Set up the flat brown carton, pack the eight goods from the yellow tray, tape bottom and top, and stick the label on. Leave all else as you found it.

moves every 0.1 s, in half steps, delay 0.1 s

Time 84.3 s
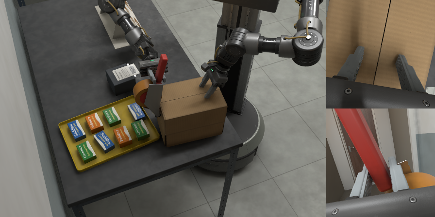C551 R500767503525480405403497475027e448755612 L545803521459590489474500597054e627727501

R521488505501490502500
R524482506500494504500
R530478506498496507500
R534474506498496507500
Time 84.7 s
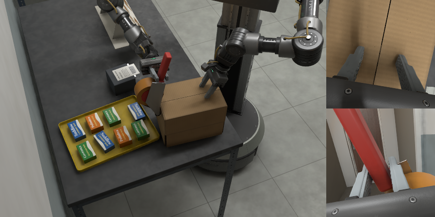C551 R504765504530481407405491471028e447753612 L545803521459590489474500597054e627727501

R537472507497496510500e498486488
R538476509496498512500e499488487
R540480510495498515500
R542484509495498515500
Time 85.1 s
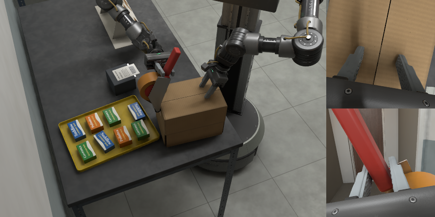C551 R510760506533482407407480471028e446750610 L545803521459590489474500597054e627727501

R544486509497496514500
R545490511496496512500
R542494509497498510500
R540500508498498507500
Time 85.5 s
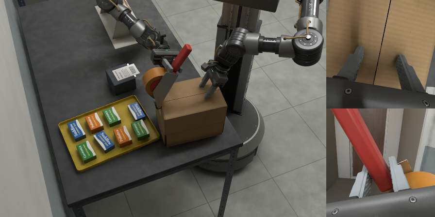C551 R518758508536483408410468471028e447751608 L545803521459590489474500597054e627727501

R545502511499498503500
R549506511500498500500
R546510512
R538508509
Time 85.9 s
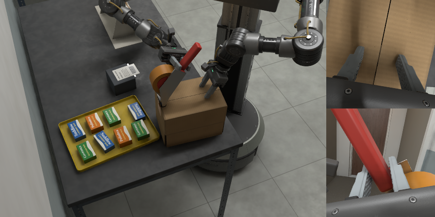C551 R526758510537483409411464471028e450754606 L545803521458590489474500597054e627728501

R521508505
hold
R502508499
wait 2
R509508501 L502496493508500499496
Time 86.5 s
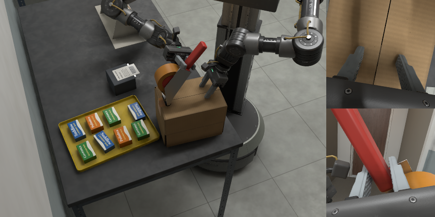C551 R529758510537483409411464471028e451756605 L545803521458590489474500597054e627728501

R514508503e507506491 L500482483519502499476
R520508503e511510489 L499476460536502499500
R523508504 L497478443553504499460
R526508507 L500488434564506499469
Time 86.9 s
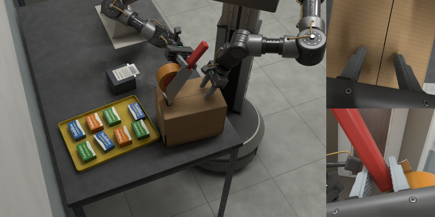C551 R531758511537483409412463471028e453757603 L545800516459591504475485596034e632726500

R531508509 L498498434566506500473
R541508512 L497512443556506502500
R551506515 L496520456544504502500
R563506519 L500524477524502501500
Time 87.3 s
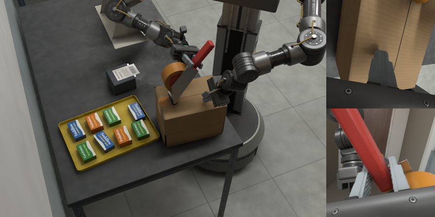C551 R538758512537483409412463471028e457761601 L545801505460582541479448583000e625727501

R573508521 L505524492
R582508524e565554479 L506520500
R587508524e573556478 L506518500499498498500
R588508522e578558480
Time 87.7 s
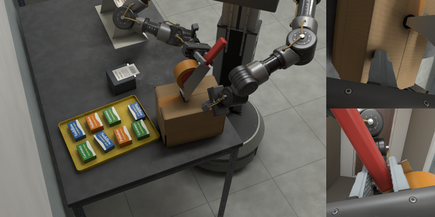C551 R551758517537483409411463471028e468770597 L544803503460578547481442579000e622728502

R588508522e585560486
R588508522e589558491
R588508522503500497500e591554497
R581508520e584546500
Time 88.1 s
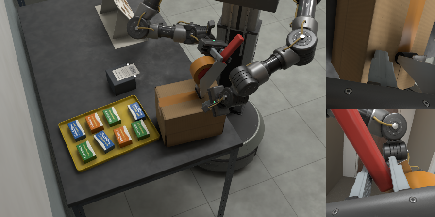C551 R567758521537483409412463471028e484781595 L544803503459578547480442579000e622728502

R569508516
R552508512
R538508509501500497500
R526506505497500510500
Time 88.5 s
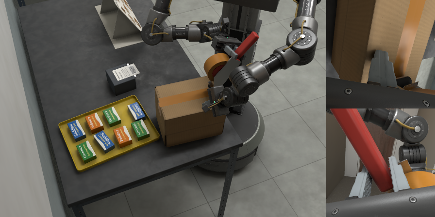C551 R579758524537483409412462472028e496786595 L544803503459578547480442579000e622728502

R519506504492502523500
R513502501487504533500
R513502501485506534500
R508502499492504523500
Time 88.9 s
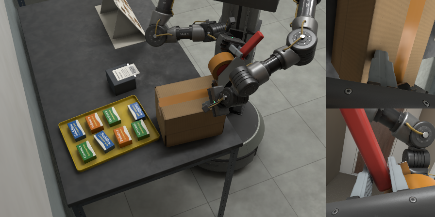C551 R582759525538484409419446476024e498787594 L544803503459578547480442579000e623728502

R504502499497502510500
hold
R499502498
hold
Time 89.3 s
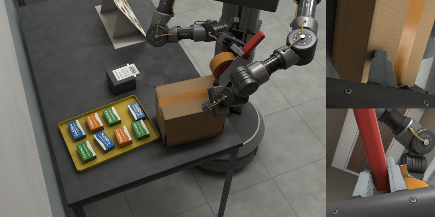C551 R583759525538484409423440479022e498787594 L544803503459578547480442579000e623728502

hold
R520514503500500506500e516504498
R540524508497500514500e530510499
R554534511494500524500e541514501
R559534514494500528500
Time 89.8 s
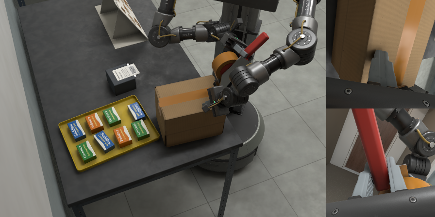C551 R589762527539485409430431481023e503788594 L544803503459578547480442579000e623728502

R561538515493500531500
R567544517491498533500
R567554517490500536500
R560564516491500538500e544512509
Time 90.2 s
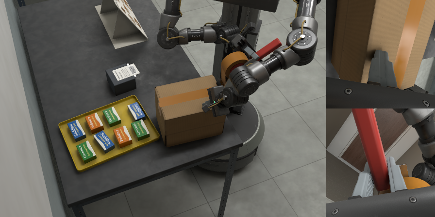C551 R601771530542489410447416485022e512791596 L544803503459578547480442579000e623728502

R545572511488500541500e527506504
R530574506489500543500e511502502
R519570504488500541500
R514560503490500536500
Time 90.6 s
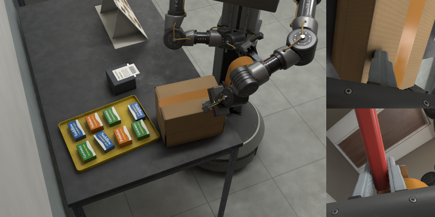C551 R608783532544494411468406491022e516792597 L544803502459578547480442579000e623728502

R504538499493500526500
hold
hold
hold
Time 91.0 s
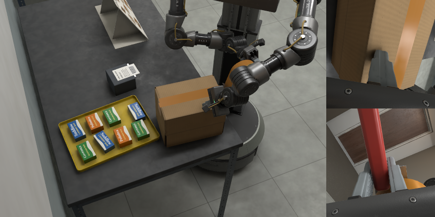C551 R610790532545496411481402494023e517793598 L544803502459578547480442579000e623728502

R494506496
R494514496
R494522496
R494526496
R494526496
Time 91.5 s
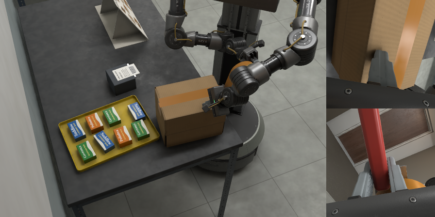C551 R610792532545496411480402494023e517793599 L544803502459578547480442579000e623728502

R494518496501500502500
R489494494503500490500
R479466491505500474500e484496493
R463438487509500458500e470492490
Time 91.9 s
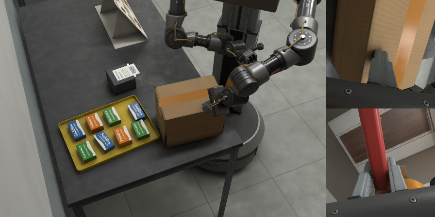C551 R609794532545496411476403493023e516794600 L544803502459578547480442579000e623728502

R447422484515500445500e458492492
R434418478517500438500e452490497
R425424478517500438500e448490499
R417432474516502440500e444486498
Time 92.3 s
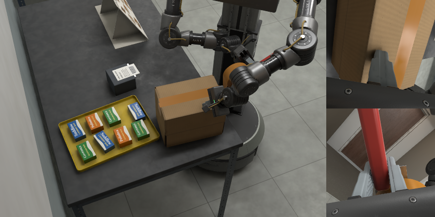C551 R598780529542488410442420484023e507792599 L544803502459578547480442579000e623728502

R415444475513502446500e442484499
R431462477509500462500
R455482483504500481500
R477494492
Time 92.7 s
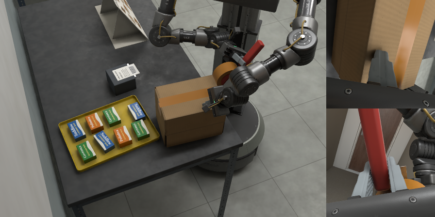C551 R584771525537483409419446478024e498789599 L544803502459578547480442579000e623728502

hold
hold
R499500496
hold
R513500501 L504508500
